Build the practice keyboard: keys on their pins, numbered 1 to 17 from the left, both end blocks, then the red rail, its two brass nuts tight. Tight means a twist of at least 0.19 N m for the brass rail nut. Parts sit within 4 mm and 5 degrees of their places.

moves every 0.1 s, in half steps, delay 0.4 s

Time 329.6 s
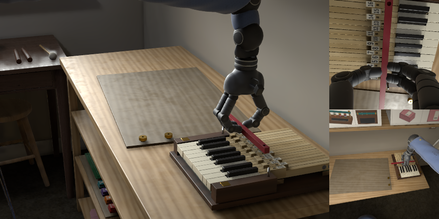C522 R551655594497600500405497468008t500484657i515515659m485515659e456539557

R498502492
hold
R496496501
R496496501
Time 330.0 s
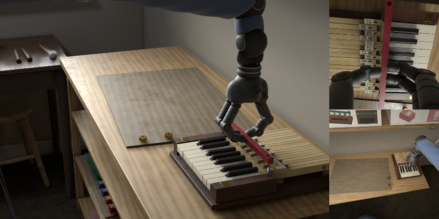C522 R551656582497600500405497468008t500484658i515515659m485514660e453540552

hold
hold
hold
R497496503
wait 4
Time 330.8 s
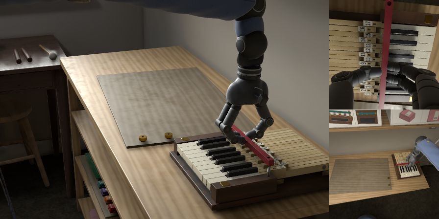C522 R551656581497600500405497468008t500484658i515515659m485514660e453541551

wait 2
R498498500
R498500499500498500500
R498502499
R500502498
R498502500
R498502500
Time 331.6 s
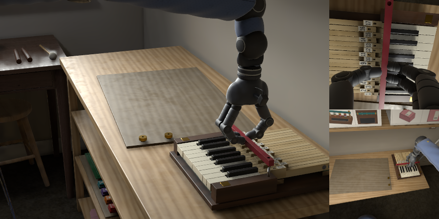C522 R551657581497600500405497468008t500484658i515515659m485514660e453541551

R498504500
R496506501
R496506501
R498504500
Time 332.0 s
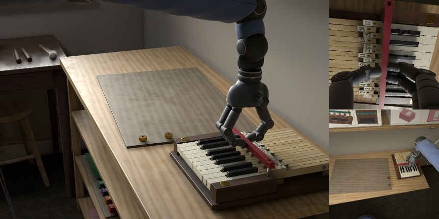C522 R552658581497600500405497468008t500484658i515515659m485514660e453542552

hold
hold
hold
R496496501m500489494
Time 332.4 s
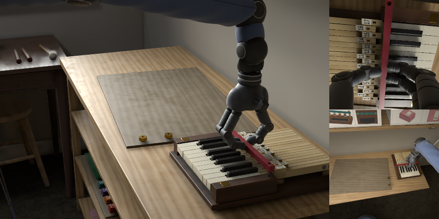C522 R552660581497600500405497468008t500484658i515515659m485514660e453543552

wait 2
R497498503
R497502503
R496506501
R498508500
R498506500
R496502501t500508496i500492496m500492495
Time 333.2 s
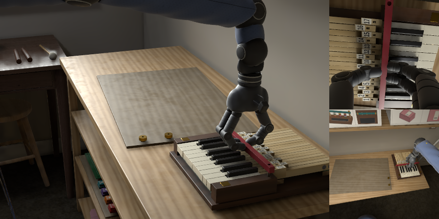C522 R552661581497600500405497468008t500484658i515515659m485514660e453543552

R496498501t500503499i500497499m500497499
Rt500499500i500501500m500501500
Rt500498500i500502500m500502500
Rt500497500i500503500m500503500
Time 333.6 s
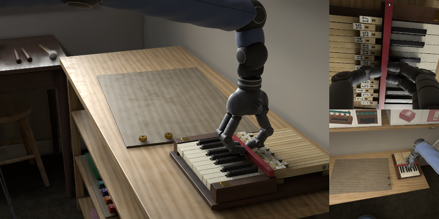C522 R552663581497600500405497468008t500484658i515515659m485514660e454544552

Rt500496500i500504500m500504500
Rt500496500i500504500m500506501
Ri500503500m500506501
Rt500499500i500502500m500506501
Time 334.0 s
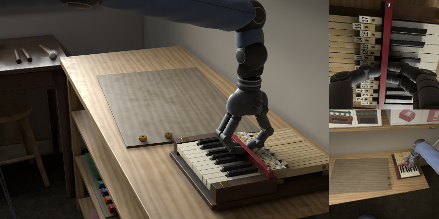C522 R552663581497600500405497468013t500481658i515517660m485516660e454544552

hold
hold
hold
R495484503t500497500i500503500m500505500
